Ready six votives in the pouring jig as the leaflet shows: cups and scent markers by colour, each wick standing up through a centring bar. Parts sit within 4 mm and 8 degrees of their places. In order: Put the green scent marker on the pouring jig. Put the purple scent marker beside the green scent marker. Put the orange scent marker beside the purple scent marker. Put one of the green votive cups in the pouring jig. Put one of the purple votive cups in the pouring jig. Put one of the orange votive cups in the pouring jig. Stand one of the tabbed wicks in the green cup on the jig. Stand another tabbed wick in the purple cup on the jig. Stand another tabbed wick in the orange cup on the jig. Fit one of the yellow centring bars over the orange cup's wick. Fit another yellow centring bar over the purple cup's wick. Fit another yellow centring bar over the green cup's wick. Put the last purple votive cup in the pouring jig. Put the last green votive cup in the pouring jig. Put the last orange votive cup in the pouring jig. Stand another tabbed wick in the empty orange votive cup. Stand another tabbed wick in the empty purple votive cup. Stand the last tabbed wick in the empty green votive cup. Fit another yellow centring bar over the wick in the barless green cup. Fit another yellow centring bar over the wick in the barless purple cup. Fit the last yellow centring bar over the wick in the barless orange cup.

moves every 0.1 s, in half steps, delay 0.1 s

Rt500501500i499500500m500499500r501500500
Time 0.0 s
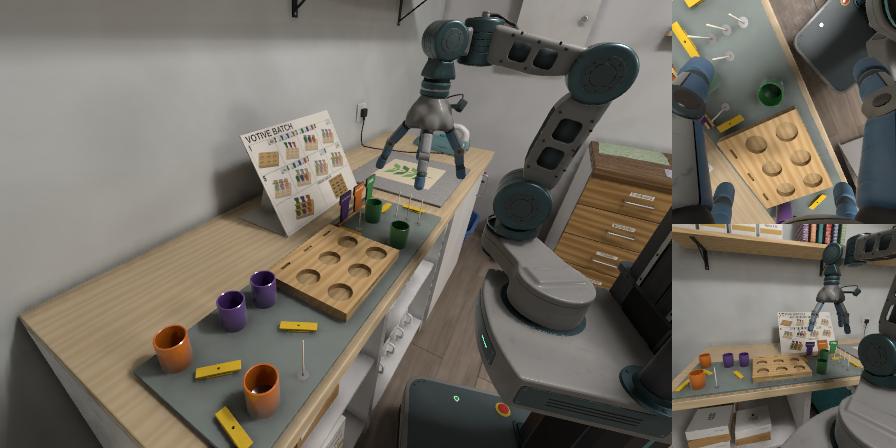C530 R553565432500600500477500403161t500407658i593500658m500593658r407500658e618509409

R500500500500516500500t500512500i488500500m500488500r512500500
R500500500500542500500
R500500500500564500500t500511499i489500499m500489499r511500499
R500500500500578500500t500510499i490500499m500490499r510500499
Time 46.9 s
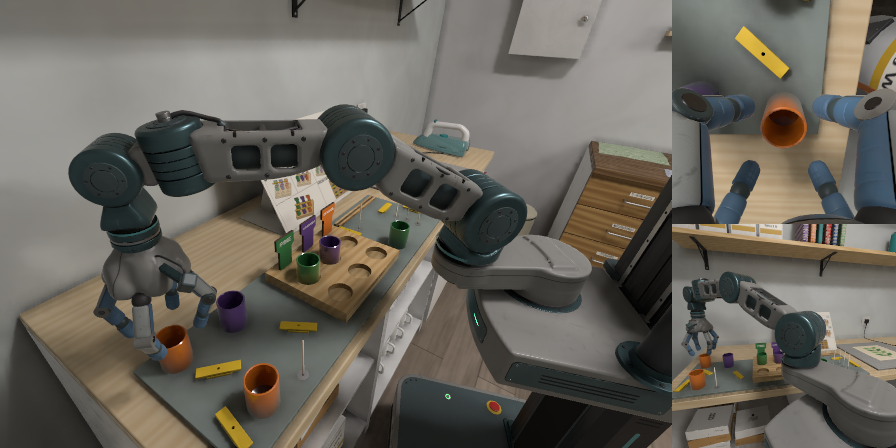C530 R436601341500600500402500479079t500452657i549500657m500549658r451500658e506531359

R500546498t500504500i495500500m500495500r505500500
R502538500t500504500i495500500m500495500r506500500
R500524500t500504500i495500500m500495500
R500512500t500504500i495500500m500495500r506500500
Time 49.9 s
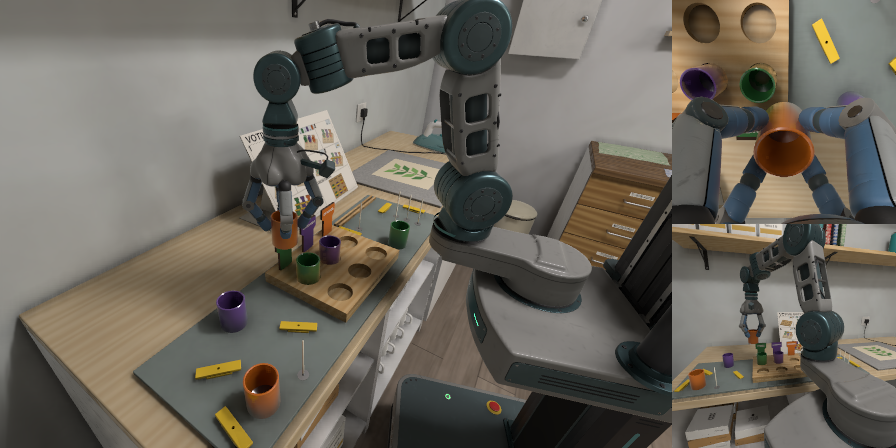C530 R480579390499600500402499479047t500467657i532500657m500533657r468500658e551497392

R576514586m501484494
R574520585m501484494
R574524585m501484494
R574528583m502484494
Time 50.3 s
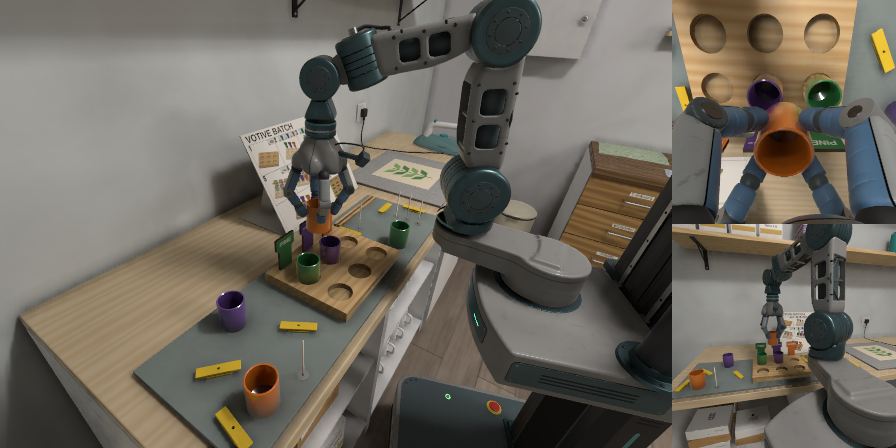C530 R496582408500600500402500479047t500467657i532500657m500533657r468500658e565495399

R572532579m502484494
R557550565m502484494
R540568546m502485494
R521566523m502485494
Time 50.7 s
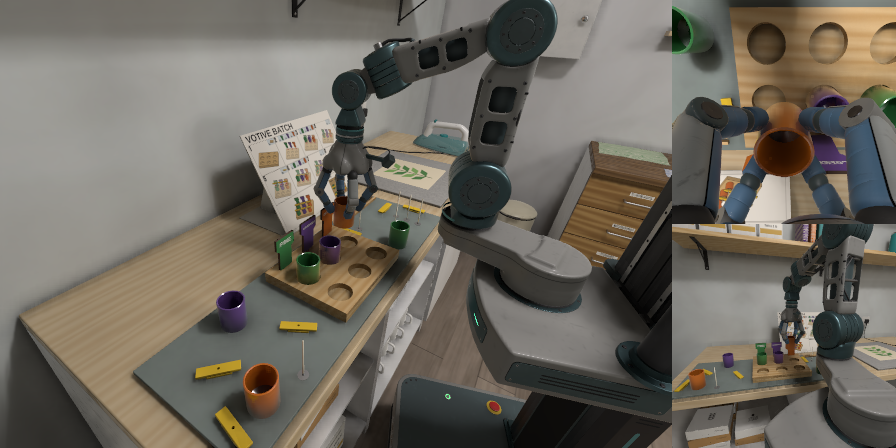C530 R509588423500600500402500479047t500467657i532500657m500533657r468500658e573495404

R508550508m502485494
R500526500m502484494
Rm502484494
Rm502484494
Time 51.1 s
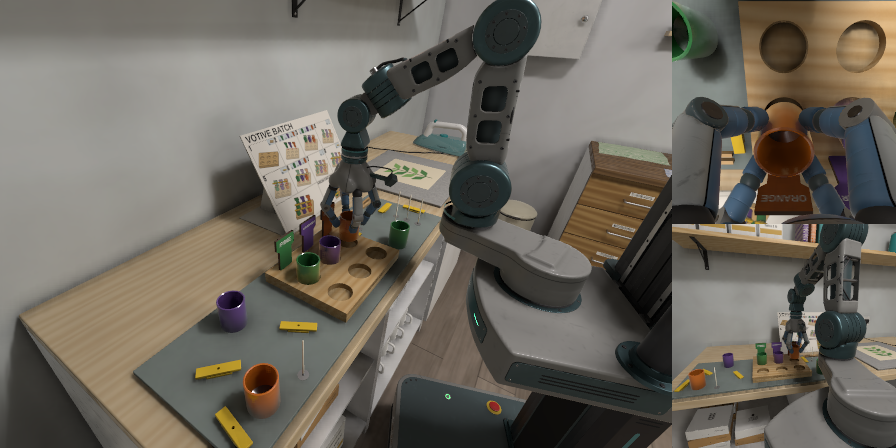C530 R513600427500600500402500479047t500467657i532500657m500533657r468500658e569495407

R500498500m502484494
Rm502485494
R500506502m502485494
R500518502m502484494
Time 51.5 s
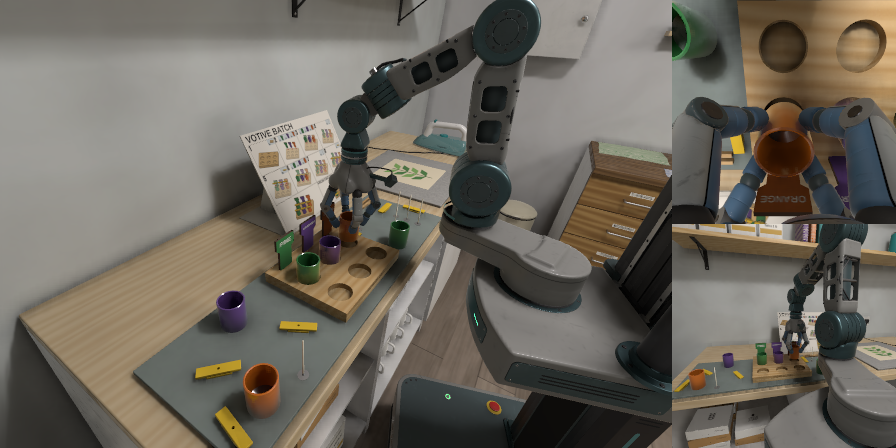C530 R513600427500600500402500479047t500467657i532500657m500533657r468500658e569495407

R500524502502500500500m503484494
R500524500m503485494
R500520498m503485494
R500520500m503485494
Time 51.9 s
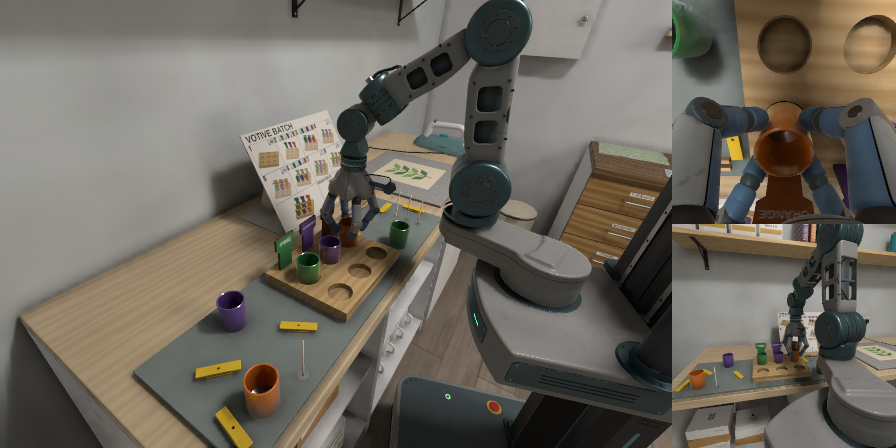C530 R513605428500600501402501479047t500467657i532500657m500533657r468500658e567495407

R500514500m503484494
R500506500m503484494
Rm503485494
Rm503485494
Rm503485494
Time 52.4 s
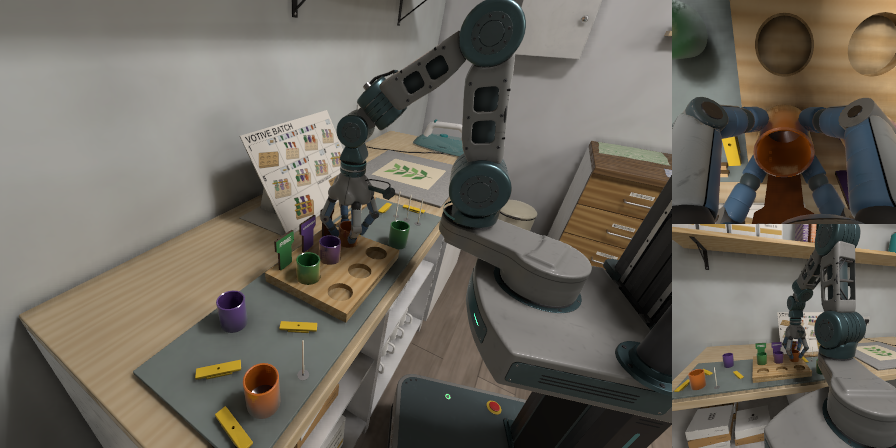C530 R513608428500600501402500479047t500467657i532500657m500533657r468500658e564496408

R500500500t500507498i488500496m502488496r512500496
Rt500502499i496500499m501496499r504500499
R500502500t500499500i501500500m500501500r499500500
Rt500497500i503500500m500503500r497500500
R500498500t500495500i505500500m500505500r495500500
R500480500t500496500
R500460500t500498500r496500500
R500452500i502500500
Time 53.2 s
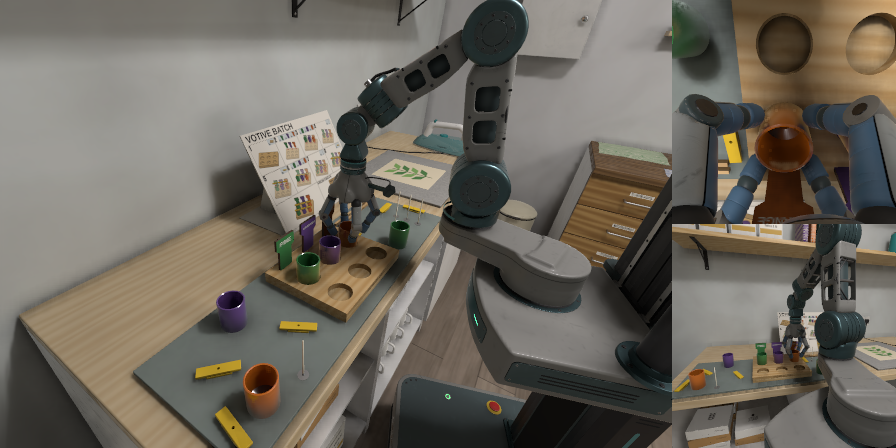C530 R513605428500600501402500479058t500462657i537500658m500538658r463500658e565496408

R500456500e530496499
R500472500e518498503
hold
hold
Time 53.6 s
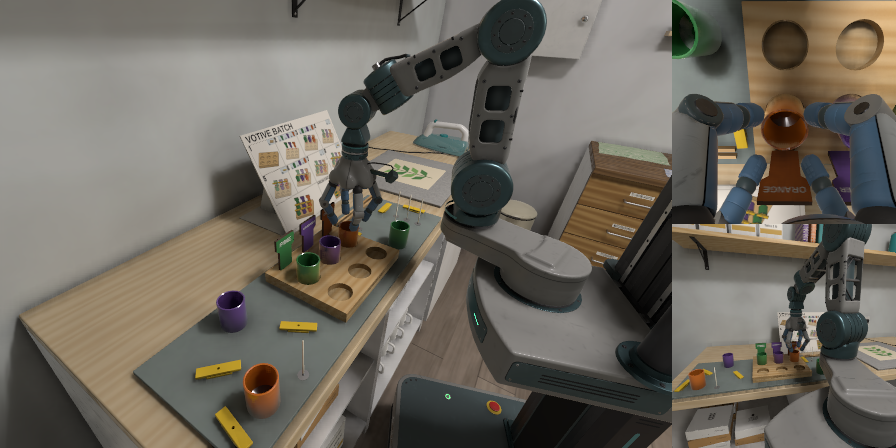C530 R513598428500600501402500479058t500462657i539500658m500539658r461500658e571495407

hold
hold
R500482500t500511501i488500500m500487500r513500500
R502462504
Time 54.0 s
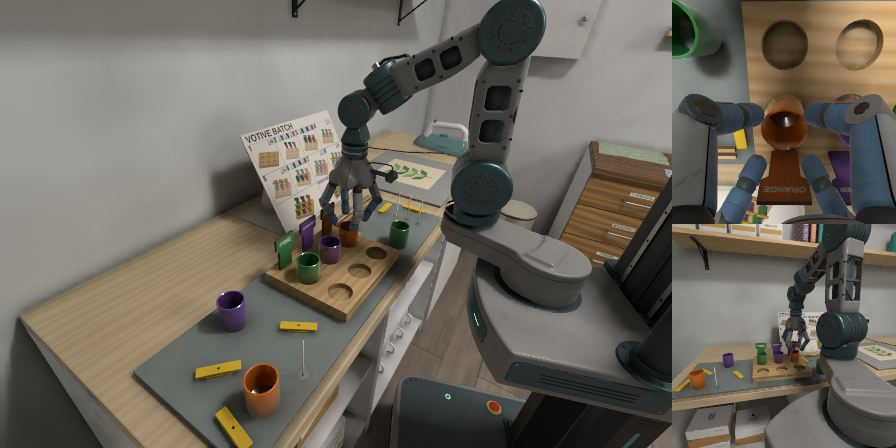C530 R513597428500600501402500479058t500462657i539500658m500538658r461500658e571495407

R509450526t500512500i487500500m500487500r513500500
R520452553t500503499i496500499m500496499r504500499
R528470579498500500500t500506498i492500497m500492497r509500497
R534492594t500502499i498500499m500497499r503500499
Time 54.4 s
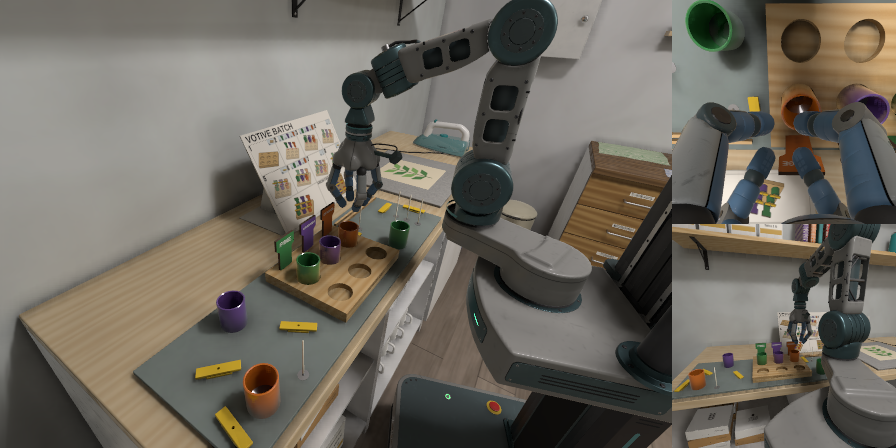C530 R515589433500600501402500479033t500474658i526500658m500526658r474500658e576495407

R534512594t500505499i493500498m500493498r508500498
R530522583t500507497i490500496m500490496r510500496
R520530553t500501501i499500501m500500501r500500501
R509534526t500500501i500500501m500499500r501500500
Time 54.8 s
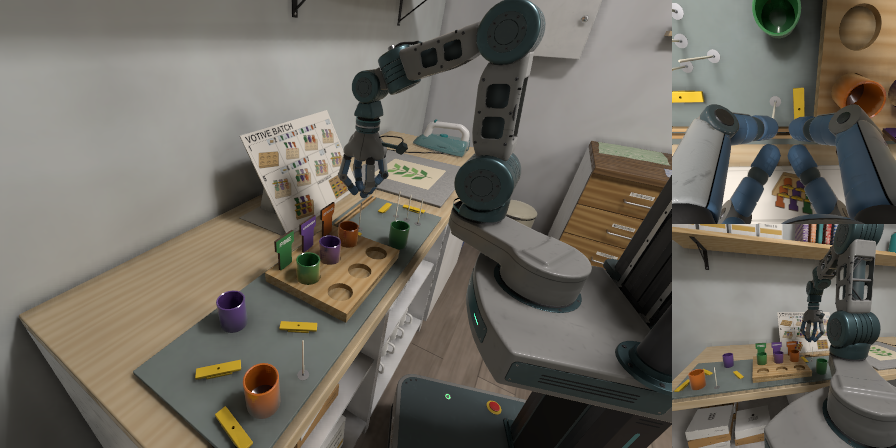C530 R522590453500600500402500479018t500480655i518500654m500517654r483500655e576495414

R502524506t500497502i505500503m500505503r494500503
Rt500501500i498500500m500498500r502500500
Rt500499501i502500502m500503502r497500502
hold
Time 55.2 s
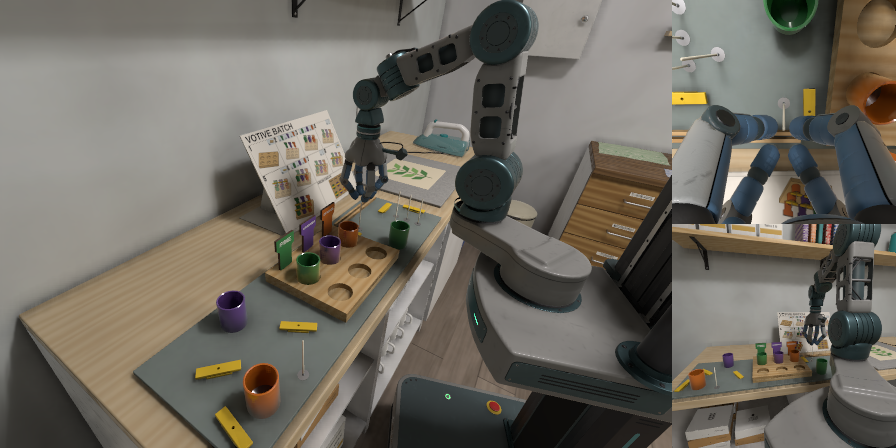C530 R523594455500600500402500479021t500479657i520500656m500519656r481500656e574496417

Ri502500501r497500501
R500508500t500505500i495500500m500496500r504500500
R500522500m500495500r505500500
R500532500t500506500m500495500
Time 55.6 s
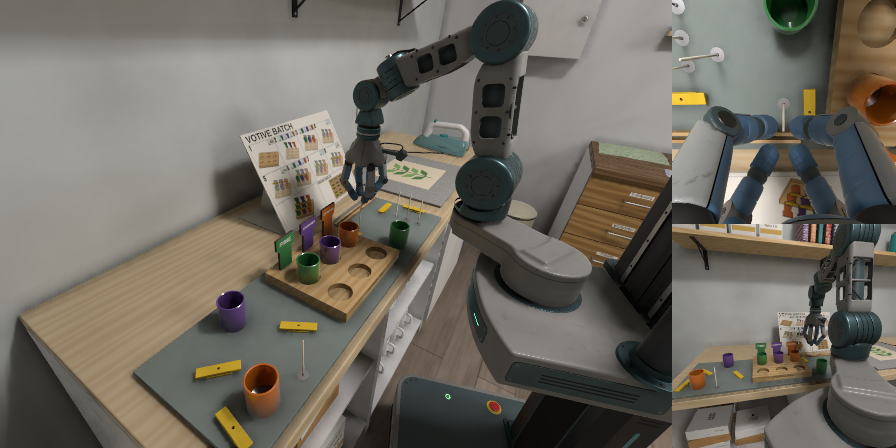C530 R523596455500600500402500479021t500480658i519500658m500519657r481500657e574496417

R500534500t500506500i495500500m500495500r505500500
R500528500t500505500i495500500m500495500r505500500
R500518500t500506500i495500500m500495500r505500500
R500508500t500506500i495500500m500495500r505500500
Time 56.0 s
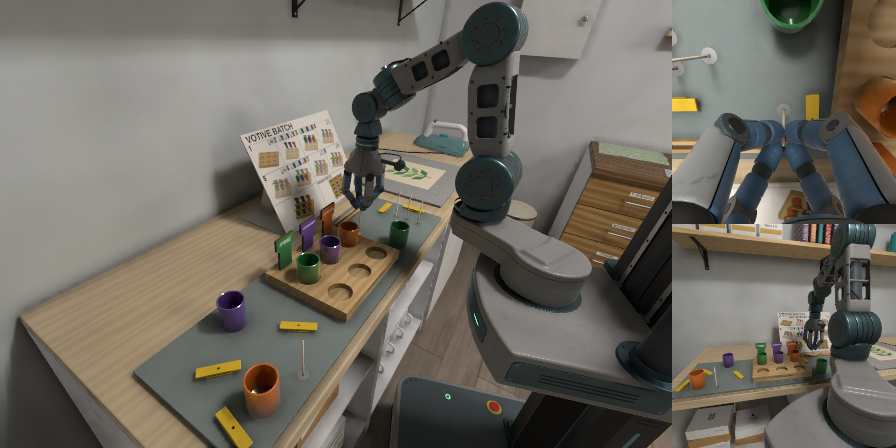C530 R523602455500600500402500479008t500487658i513500658m500514658r486500658e571496419

Rt500506500i495500500m500495500r505500500
Rt500506499i494500499m500494499r506500499
R500500500t500504498i496500498m500497498r504500498
Rt500508496i490500495m500490495r510500495
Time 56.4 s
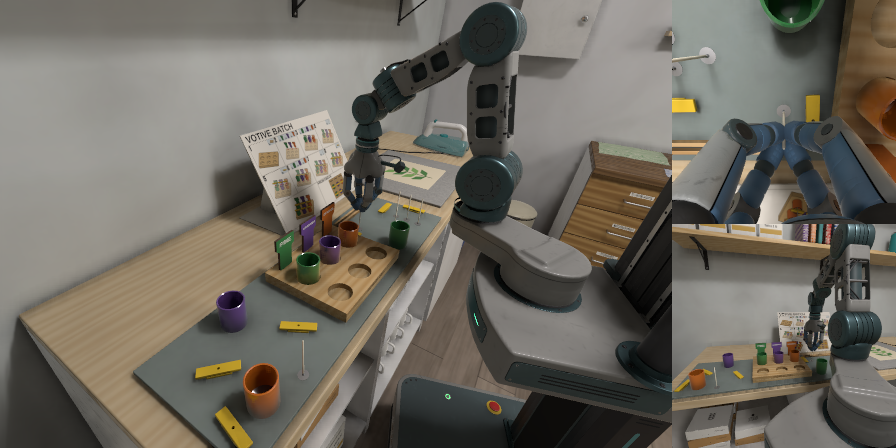C530 R523603455500600500402500479003t500490659i512500659m500511659r488500659e571497419

Rt500512494i485500492m500485492r514500493
Rt500510495i488500493m500487493r512500494
Ri488500494m500487493
Rm500486493
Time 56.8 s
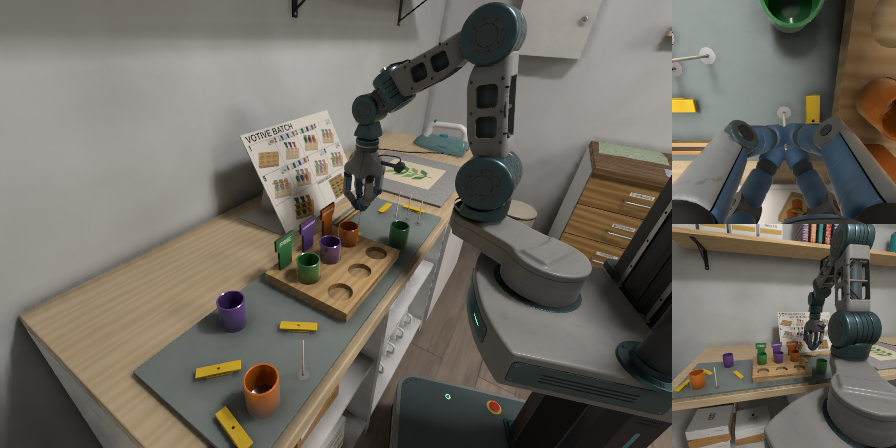C530 R523603455500600500402500479000t500493658i509500658m500510658r492500657e571497419

R500498500m500486492
R500482500i487500493m500485492
R500460498t500509495r512500493
R493436486
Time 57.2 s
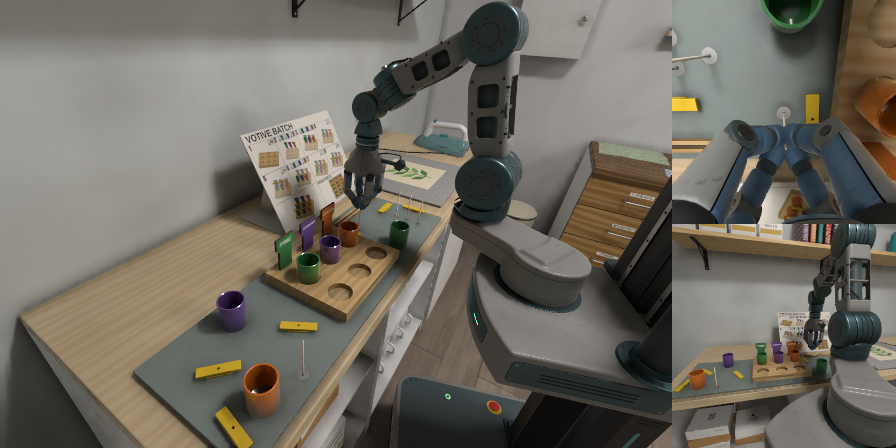C530 R523601455500600500402500479000t500493658i509500658m500510658r492500657e571496419

R485420471t500510495i486500492m500484491r513500493
R472420449t500511494i484500491m500482490r514500492
R465432430
R456454416
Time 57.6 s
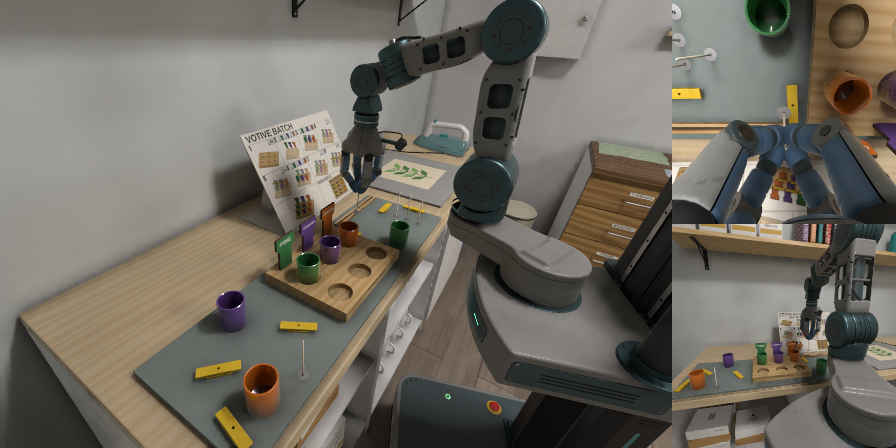C530 R519585447500600501402500479000t500493658i509500658m500510658r492500657e577495412

R450474408i484501491r514501492
R448488404
R450494404
R450496404498500500500
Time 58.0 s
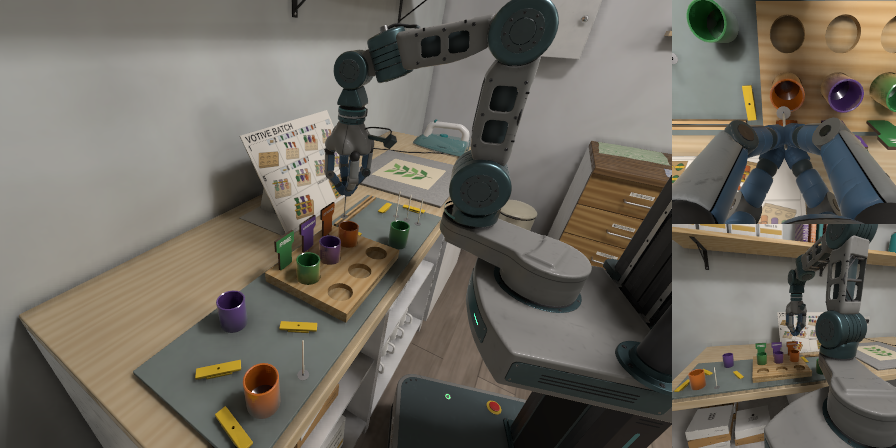C530 R510579431500600501402500479000t500493658i509500658m500510658r492500657e575495405

R450498404
R448498404
R450496404
R452498408
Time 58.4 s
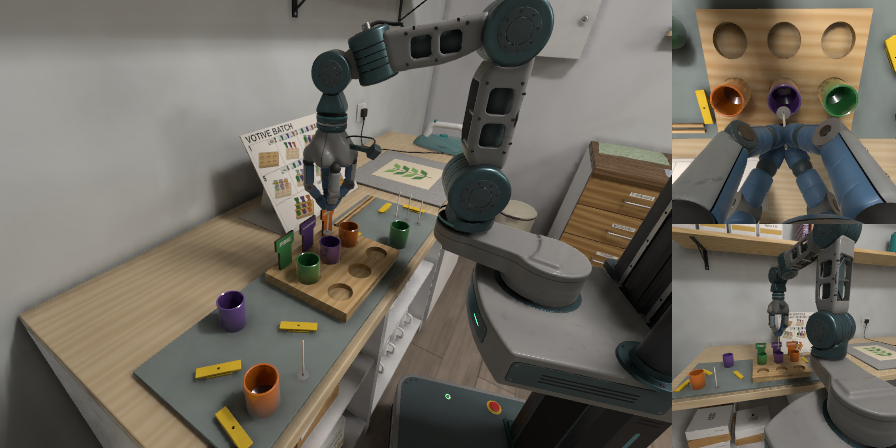C530 R498579408500600500402500479000t500493658i509500658m500510658r492500657e568495399

R456502416
R469510439
R482516463
R493514484
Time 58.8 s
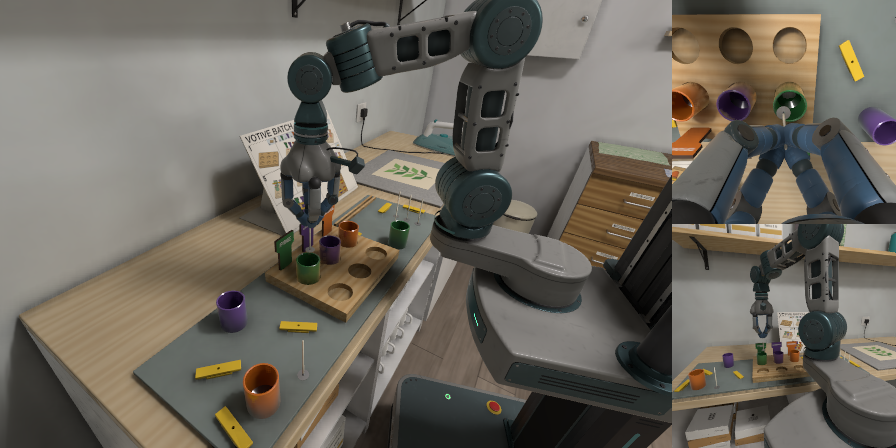C530 R490580392500600500402500479000t500493658i509500658m500510658r492500657e560495393

Ri484501491m499482489r514501492
Ri484501491r514501492
Ri484501491r514501492
Ri484501491m499482489r514501492
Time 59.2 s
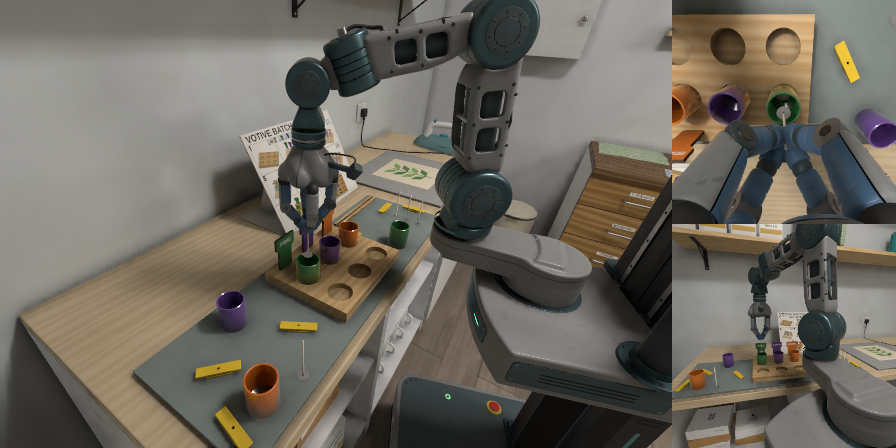C530 R490581391500600500402500479000t500493658i509500658m500509658r492500657e559495393

R500510502i484502491m499482489r514502492
R500528502498500500500i484502491m499482489r514502492
R500544502496500500500i484502491m499482489r514502492
R500556502494500500500i484502491m499482489r513502492
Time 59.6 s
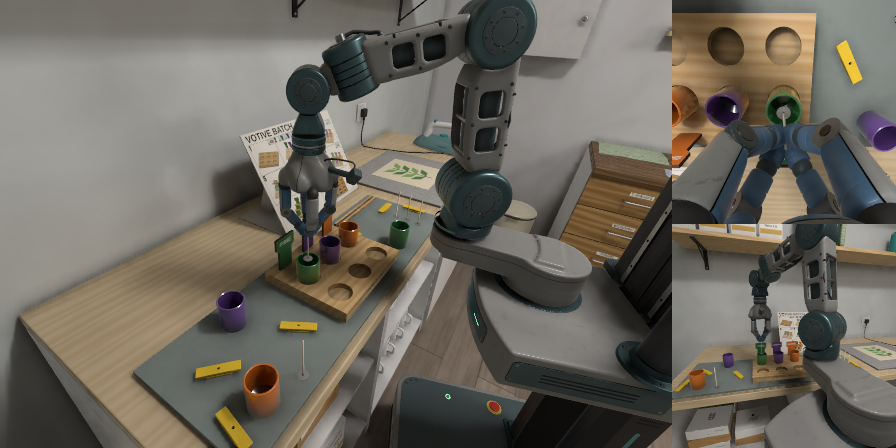C530 R490585391500600499402500479000t500493658i509500658m500509658r492500657e558495393

R500554502i484502491m499482489r513502492
R502542502i484502491m499482489r513502492
R500530500i484502491m499482489r513502493
R500524500i484502491m499482489r513502493
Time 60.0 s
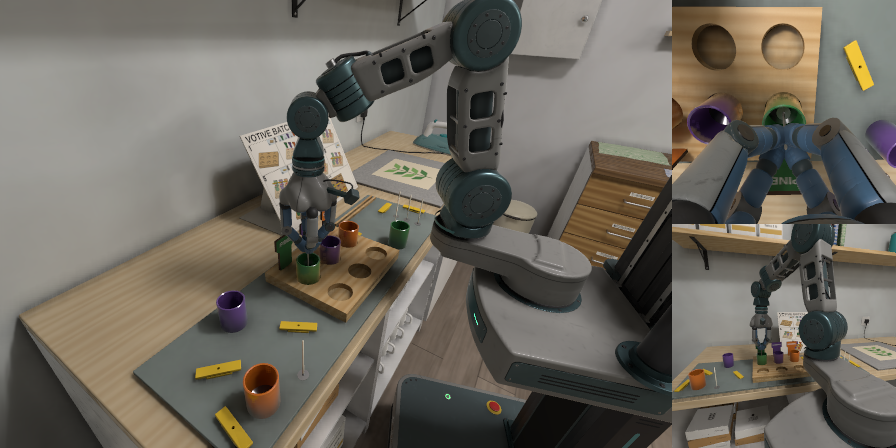C530 R490594392501600497402500479000t500493658i509500658m500509658r492500657e554496394

R500516500i484502491m499482489r513502493
R500508500i484502491m499482489r513502492
Ri484502491m499482489r513502492
R500500500i484502491m499482489r513502492
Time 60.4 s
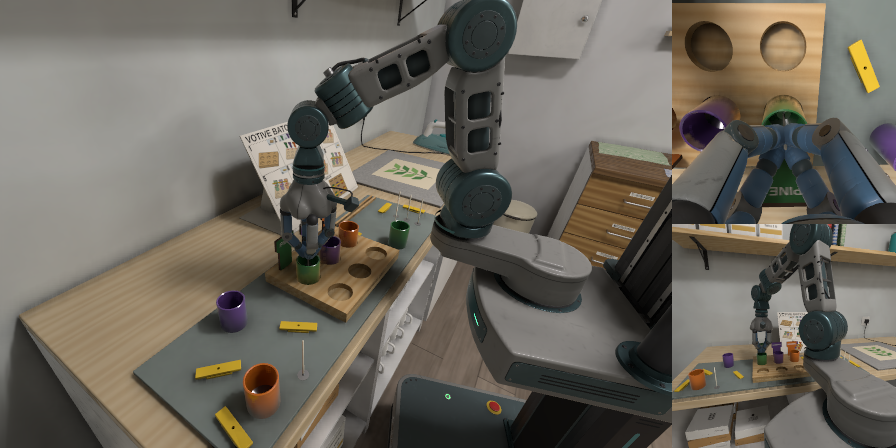C530 R490598392500600497402500479000t500493658i509500658m500509658r492500657e552497394

Ri484502491m499481489r513502493
Rt500508495i488502493m499486492r510502494
Rt500503499i496501498m500495498r503501499
R500502500t500499500i501500500m500501500r499500500
Rt500497500i503500500m500503500r497500500
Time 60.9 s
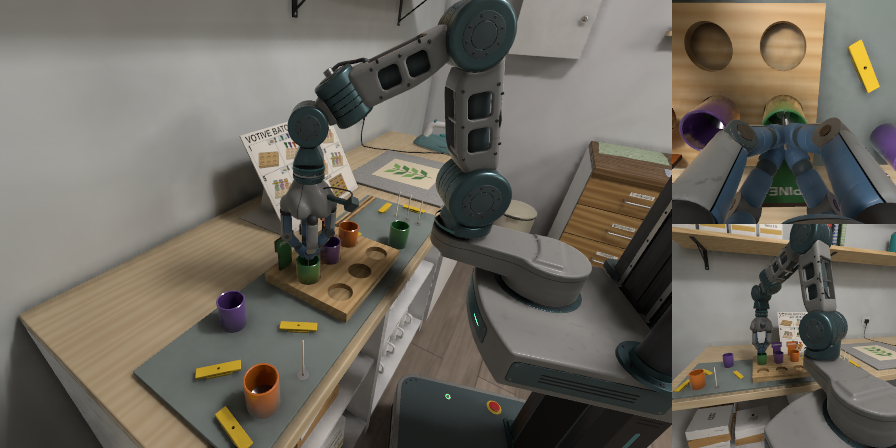C530 R490598392500600497402499479000t500492658i510500658m500510658r491500658e552497394

R500498500t500495499i505500499m500505499r495500499
R502480500t500484499i514500499m500514499r485500499
R506460506t500487499i511500499m500511499r488500500
R523454529t500492500m500507500r492500500
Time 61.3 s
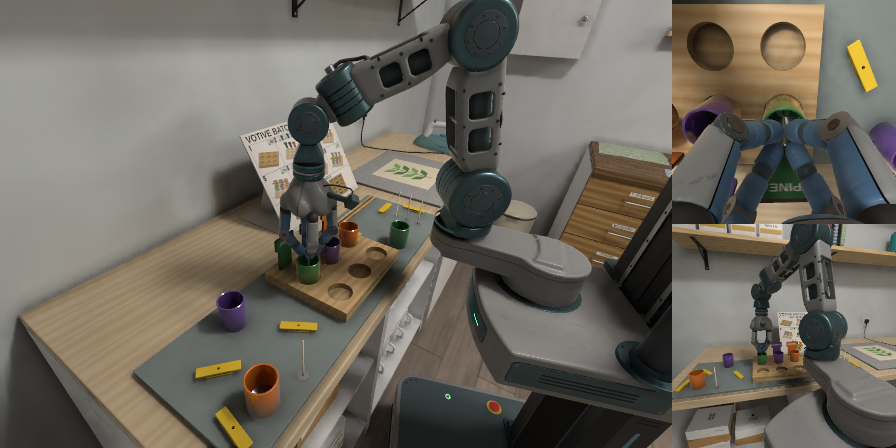C530 R490597392500600497402499479011t500486658i515500657m500515658r486500657e553496394

R544458554i502500500e555494529
R561476575500500498500
R570494583
R572502585
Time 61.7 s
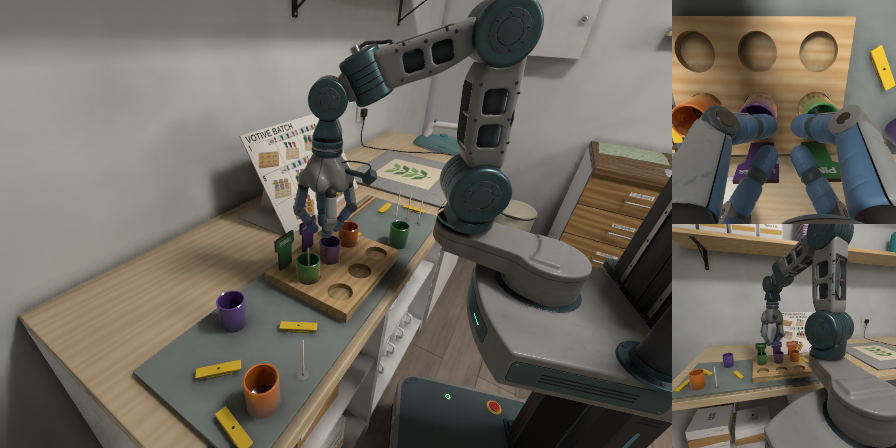C530 R500589404500600497402500479026t500478658i522500657m500523658r478500657e564495398

R574504587502500500500
R574504587
R574504587
R572504587502500498500
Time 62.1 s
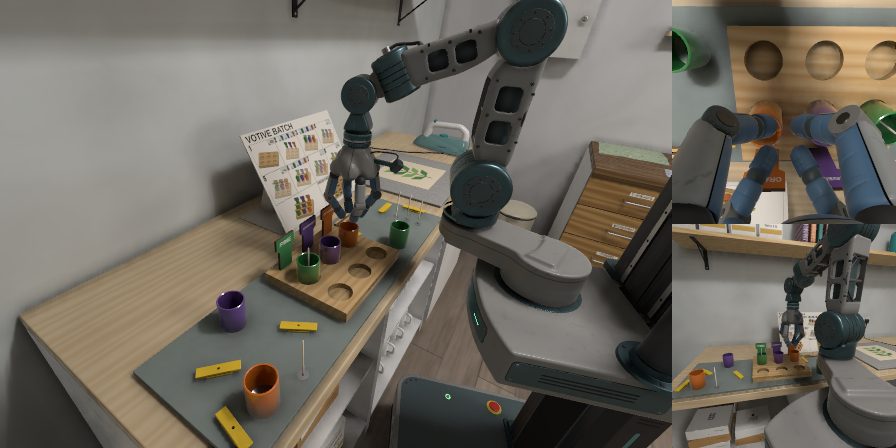C530 R515589422500600498402499478026t500478658i522500657m500523658r478500657e577495403

R572504587
R572504585
R572502587502502500500
R574504587
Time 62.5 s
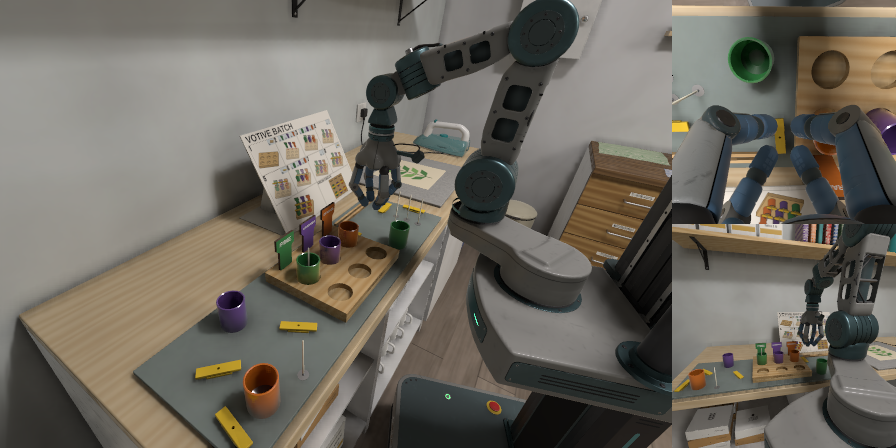C530 R530590440500600498402500478026t500478658i522500657m500523658r478500657e586495407

R572504585502500500500
R570504583
R565506577
R547514558
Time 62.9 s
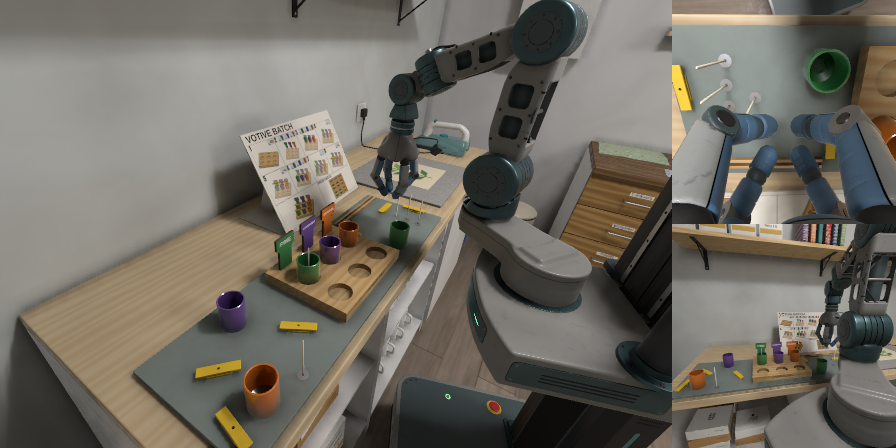C530 R546591458500600499402499478026t500478658i522500657m500523658r478500657e591495412

R528522535
R511516515
hold
hold
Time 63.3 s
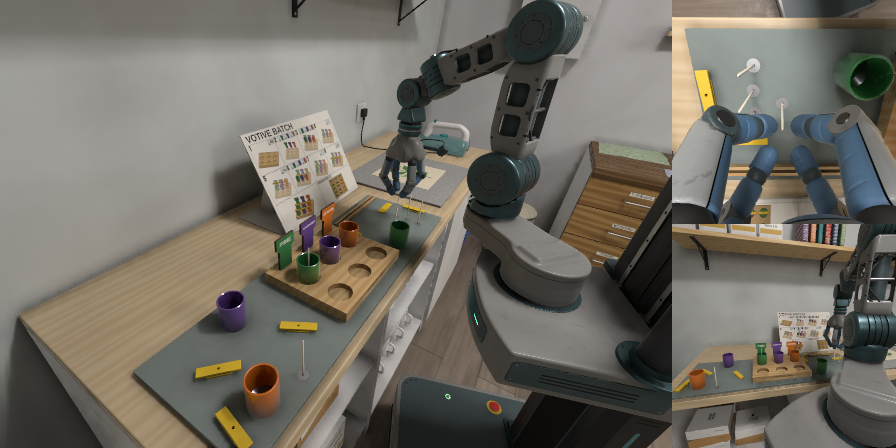C530 R551594465500600499402500479026t500478658i522500657m500522658r478500657e591495416

R500500500502500500500
hold
hold
R500514500t500505500i495500500m500494500r504500500
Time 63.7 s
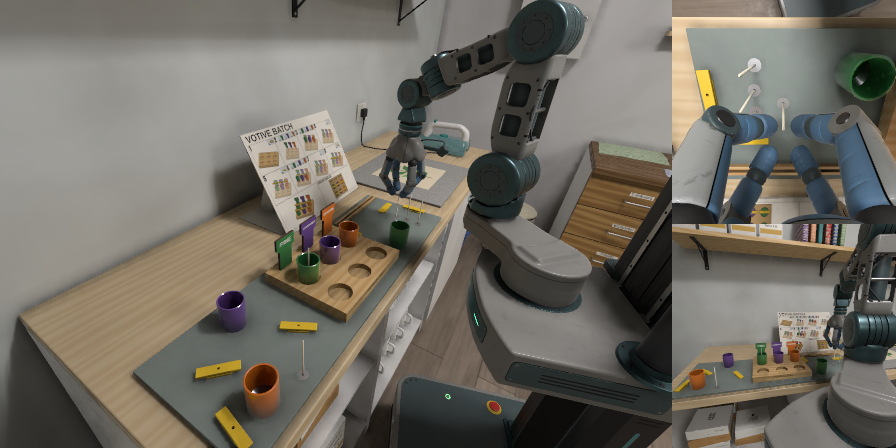C530 R551594465500600500402500479026t500478658i522500657m500522658r478500657e592495416

R500528500
R500534500t500505500r504500500
R500530500t500506500i495500500m500494500r504500500
R500522500t500505500i495500500m500494500r504500500
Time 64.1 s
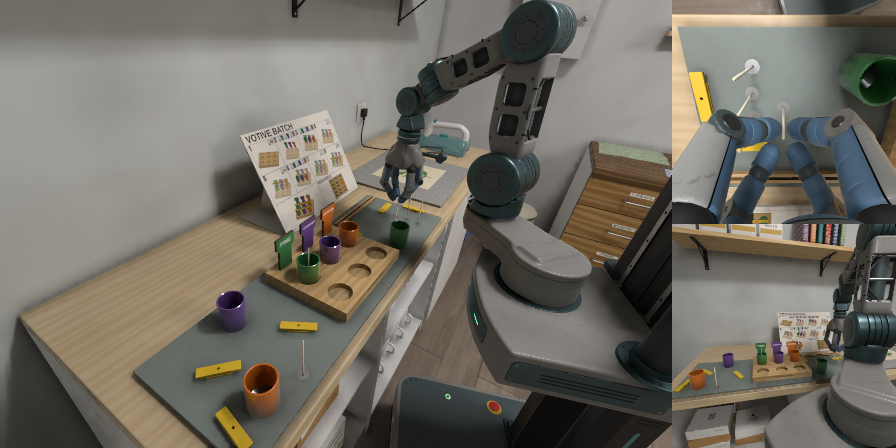C530 R551600465500600500402500479015t500483658i518500657m500517658r482500657e590495418

R500514500t500506500i495500500m500494500r504500500
R500506500t500506499i495500500m500494499r504500500
R500502500t500506499i495500500m500494499r504500500
Rt500506500i495500500m500494500r504500501
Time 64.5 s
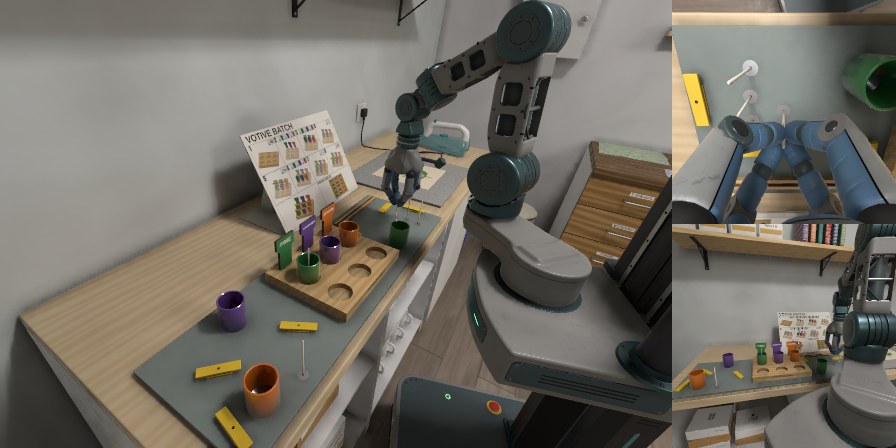C530 R551603465500600500402500479003t500489658i513500658m500511658r486500657e588495420

Ri494500500r505500500
Rt500501499i493500499m500498499r506500499
Rt500505497i495500497m500495497r504500498
Rt500509496i490500494m500489494r509500495
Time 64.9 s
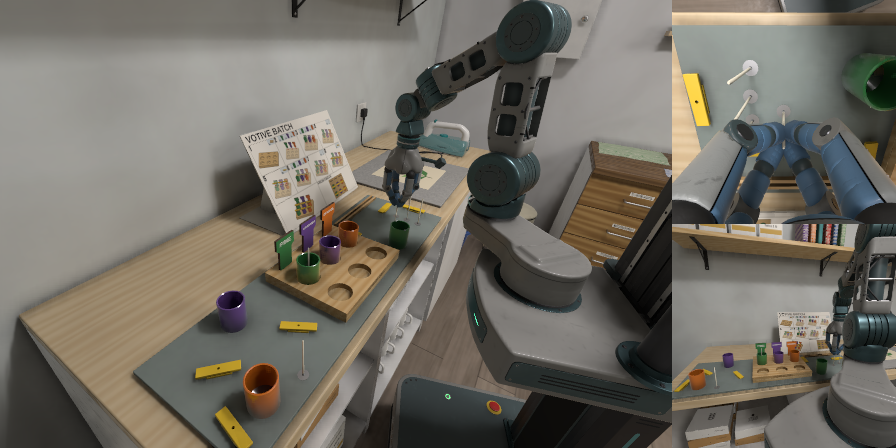C530 R551603465500600500402500479002t500490659i512500660m500511660r487500659e588495420

Rt500513494i484500491m500483491r515500492
Rt500514493i481500489m500480489r518500490
R498492498t500514492
R494476494t500509495i490500494m500486492r509500495
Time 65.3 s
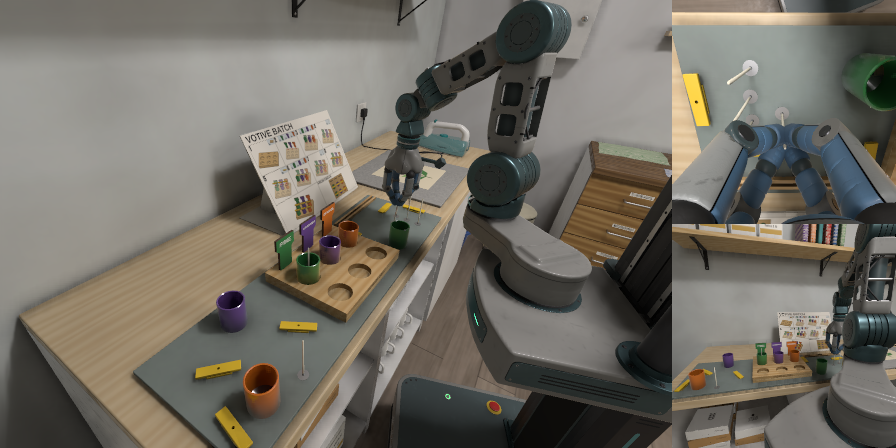C530 R551602465500600500402500479000t500493658i508500658m500509659r491500657e588495420

R481460479
R464452460m500485492
R448452444t500510494i489500494m500483491r510500494
R441454433t500511493i487500493m500481489r512500493
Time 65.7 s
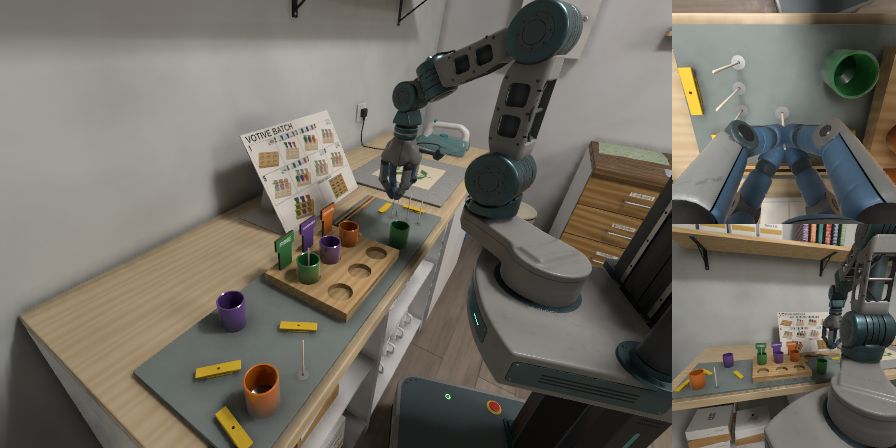C530 R546594459500600500402500479000t500492658i509500657m500509659r491500657e590495414

R437456429t500512493i486500492m500480488r513500492
R437456429
R435458429
R435462429e485500487
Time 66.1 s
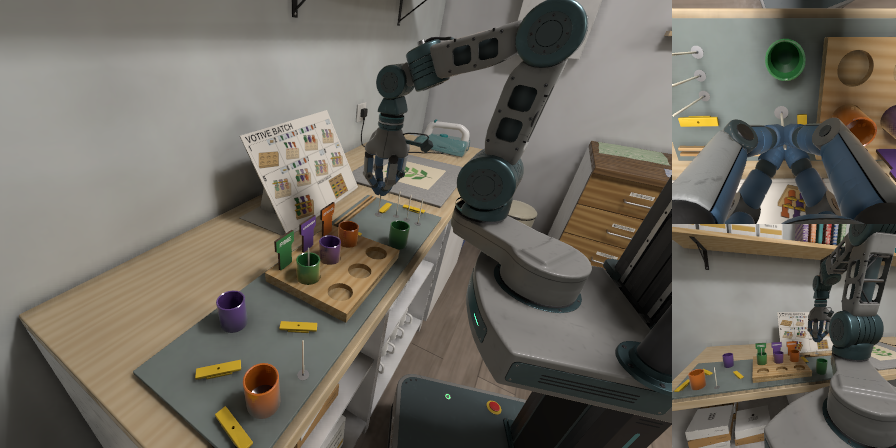C530 R533585444500600500402500479000t500493658i508500657m500509659r491500657e590495407

R433472427e476500493
R431482425
R431490423
R430494421500500500500
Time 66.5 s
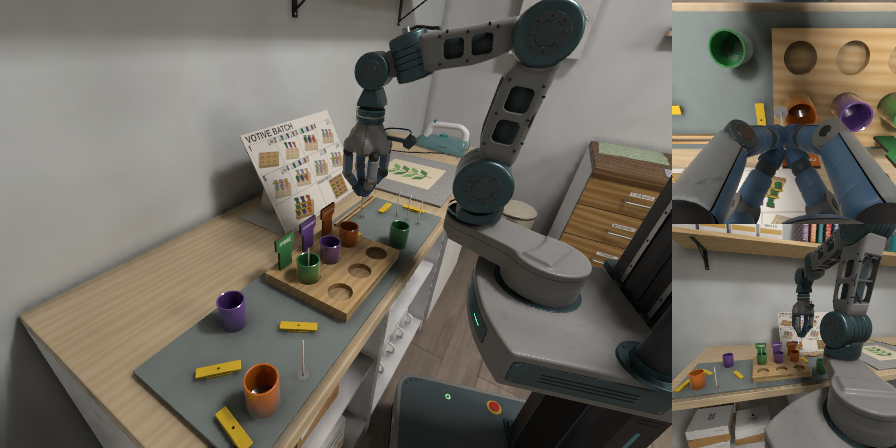C530 R520579431500600500402500479000t500493658i508500657m500509659r491500657e585495404

R433496425i486501492m499480488r512501493
R435498429
R449504442
R466514460
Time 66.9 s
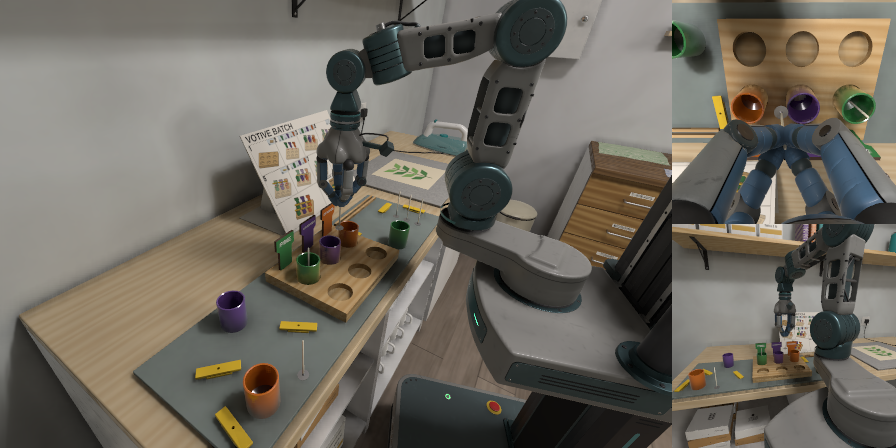C530 R505579413500600500402500479000t500493658i508500657m500509659r491500657e574495401

R483516479
Ri487501493m499479488r512501494
R498502500i487501493m499479488r512501494
Ri487501492m499479487r512501493
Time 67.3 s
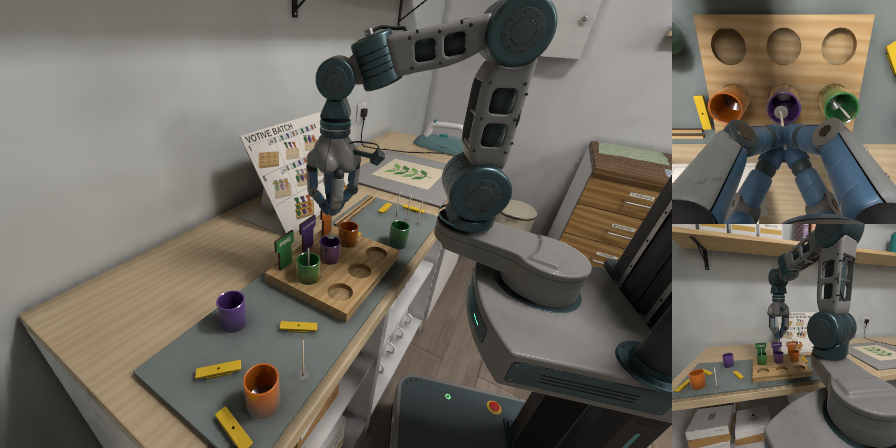C530 R501581409500600500402500479000t500493658i508500657m500509659r491500657e570495400

Ri487501492m499479487r512501493
R500502500i487501492m498479487r512501493
R502518500498500502500i487501493m498479487r512501493
R502536500496500504500i487501493m498479487r512501493
R502552502494500504500i487501493m498479487r512501493
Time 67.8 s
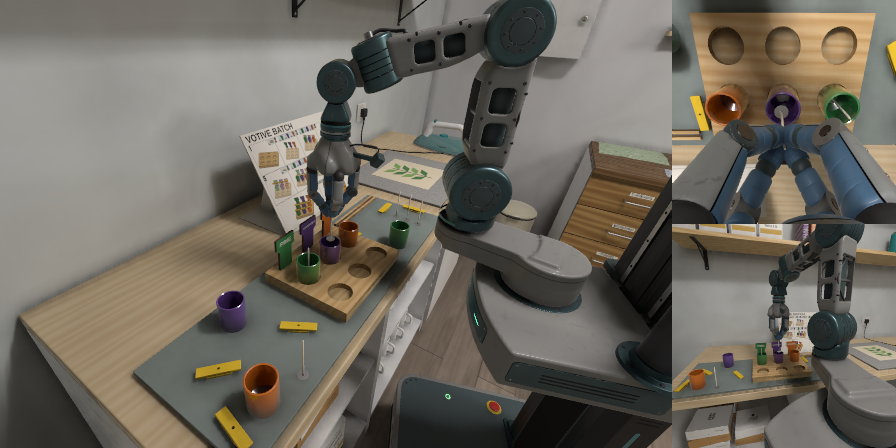C530 R501584409499600499402499479000t500492658i508500657m500509659r491500657e570495400

R502558502494500506500i487501493m498479487r512501494
R500550500i487501493m498479487r511501494
R502534500i487501493m498479487r511501494
R500526500t499512493i487501492m498479486r512501493
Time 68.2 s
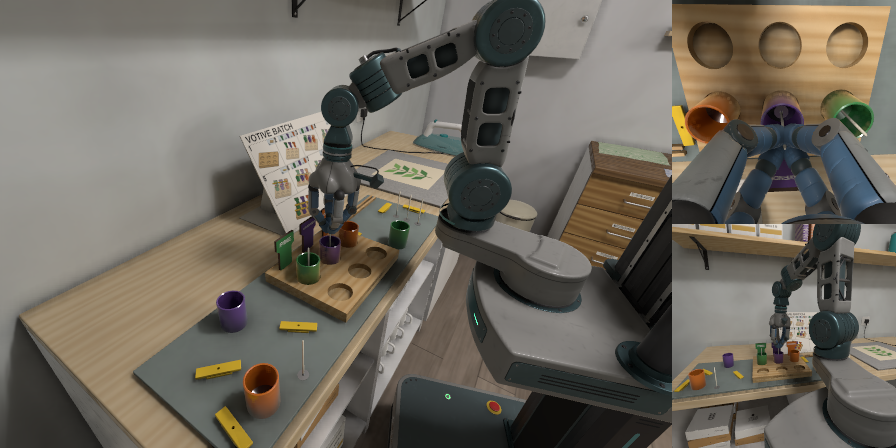C530 R501594409497600496402496479000t500492658i508500658m500509659r491500657e567495402

R500522500t499512493i487501492m498478486r512501493
R500514500t499512493i488501493m498478486r512501493
Rt499513493i488501493m498479486r512501493
Rt499513493i488501493m498479486r512501493
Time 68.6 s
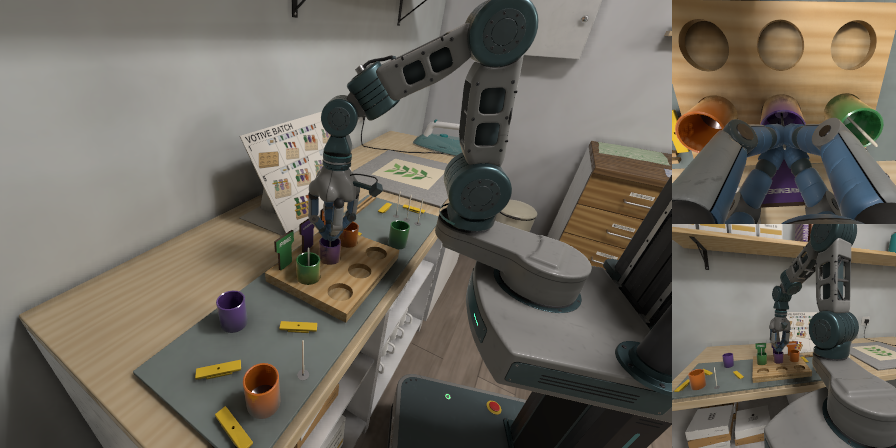C530 R501598409496600496402496479000t500492658i508500657m500509658r491500657e565495402

Rt499513493i488501493m498478486r512501493
Rt499513493i488501493m498478486r512501493
Rt500506497i494501497m499489494r506501497
Rt500500499i499500500m500501500r499500500
R500502500t500498500i502500500m500502500r498500500
Rt500496500i504500500m500504500r496500500
R500490500t500489500i511500499m500510499r490500500
